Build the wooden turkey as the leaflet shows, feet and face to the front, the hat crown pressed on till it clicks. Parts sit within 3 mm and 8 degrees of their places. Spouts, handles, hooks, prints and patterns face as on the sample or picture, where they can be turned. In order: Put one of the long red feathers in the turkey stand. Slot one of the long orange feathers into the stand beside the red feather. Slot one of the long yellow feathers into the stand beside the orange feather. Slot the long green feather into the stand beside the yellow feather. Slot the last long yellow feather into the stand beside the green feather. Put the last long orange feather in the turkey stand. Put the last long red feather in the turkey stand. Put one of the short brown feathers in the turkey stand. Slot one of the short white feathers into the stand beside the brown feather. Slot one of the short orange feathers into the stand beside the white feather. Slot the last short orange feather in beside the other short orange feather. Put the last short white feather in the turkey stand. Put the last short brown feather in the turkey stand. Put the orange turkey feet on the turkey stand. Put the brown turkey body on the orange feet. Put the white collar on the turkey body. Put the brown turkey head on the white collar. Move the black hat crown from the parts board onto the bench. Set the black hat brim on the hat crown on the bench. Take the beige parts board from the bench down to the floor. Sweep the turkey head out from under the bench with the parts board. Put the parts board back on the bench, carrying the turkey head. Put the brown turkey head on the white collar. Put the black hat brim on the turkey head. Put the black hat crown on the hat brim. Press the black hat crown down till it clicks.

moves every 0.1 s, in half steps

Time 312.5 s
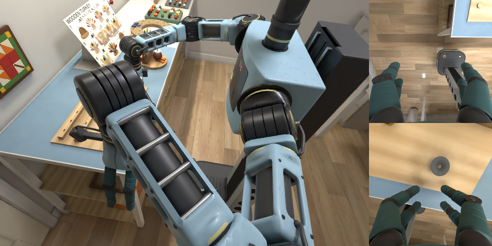C549 R455653424500600500488500599039t518472631i519527631m481528631r481472631e514598473 L479598298500600500514500599112t519566631i519434631m481434631r481566631e532570249

B543547500
B539543501
B534538501
B529532500
B523525500
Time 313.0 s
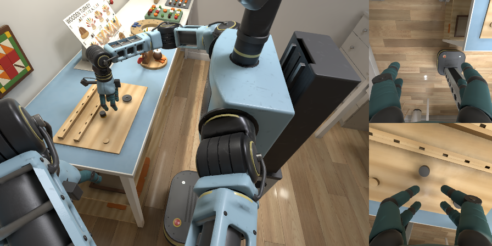C549 R434653406501600500488500599039t518472631i519527631m481528631r481472631e492598454 L458599280500600500514500599112t519566631i519434631m481434631r481566631e509570230

B516518500
B509510500
hold
hold
hold
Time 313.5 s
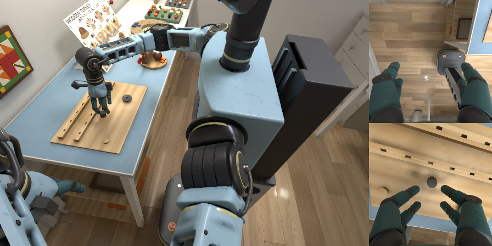C549 R428653401500600500488500599039t518472631i519527631m481528631r481472631e487598450 L452598275500600500514500599112t519566631i519434631m481434631r481566631e504570226

hold
hold
hold
hold
hold
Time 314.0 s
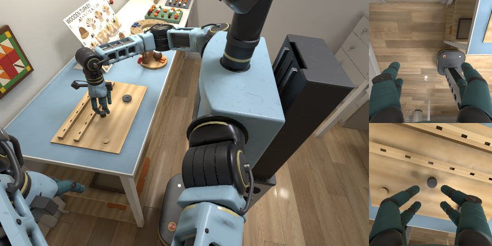C549 R428653401500600500488500599039t518472631i519527631m481528631r481472631e487598450 L451598274500600500514500599112t519566631i519434631m481434631r481566631e504570226

R504514506
R507528509
R506544511
R505550509499500502500
R504548506
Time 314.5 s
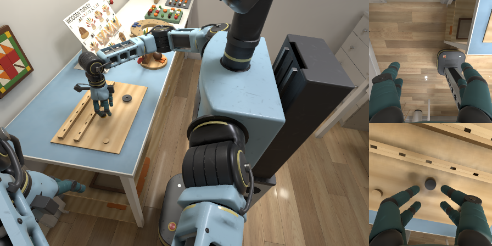C549 R428659402501600500488500599039t518472631i519527631m481528631r481472631e488599450 L451598275500600500514500599112t519566631i519434631m481434631r481566631e504570226

R503542503
R502528501
hold
hold
hold
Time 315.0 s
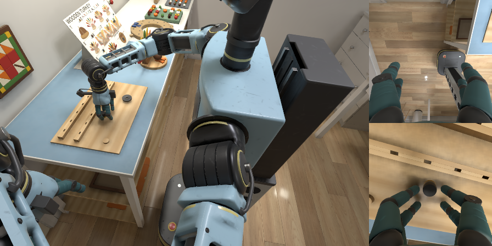C549 R428664402500600500488500599039t518472631i519527631m481528631r481472631e488602449 L451598275500600500514500599112t519566631i519434631m481434631r481566631e504570226

hold
Rt500508500i500492500
Rt500511500i500490500
Ri500491500
hold
Rt500504500i500494500
Rt500506499i500491499
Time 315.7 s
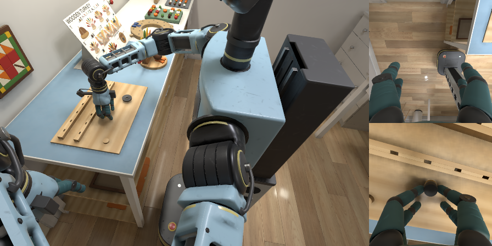C549 R428664402500600500488500599022t518481632i519520632m481528631r481472631e488602449 L451598275500600500514500599112t519566631i519434631m481434631r481566631e504570226

Rt501507499i500489498
Rt501509498i500486497
Rt501510497i500485495
Rt500510496i500483494
hold
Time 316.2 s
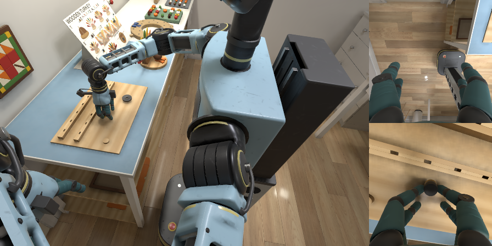C549 R428664402500600500488500599020t519482632i519519632m481528631r481472631e488602449 L451598275500600500514500599112t519566631i519434631m481434631r481566631e504570226

hold
R503482503
R506464511
R519452536
R533454566
